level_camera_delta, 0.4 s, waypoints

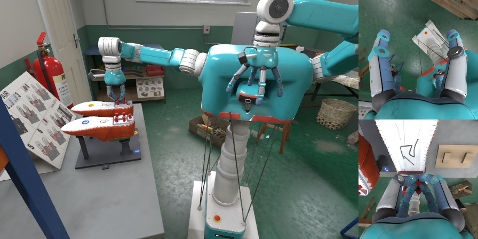R -258 348 758, -1 100 0, 50 1 87, 6, tips 0 -9 122, 10 0 123, 0 10 122, -9 0 122. L 228 209 532, 0 100 0, -99 0 16, 126, tips 0 73 123, 73 0 123, 0 -73 123, -73 0 123. Base. Camera 535, 1 51 86, 100 -2 0

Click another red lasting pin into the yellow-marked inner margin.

R501497500500500500503t500498500i501500500m500501500r498500500 L500500500
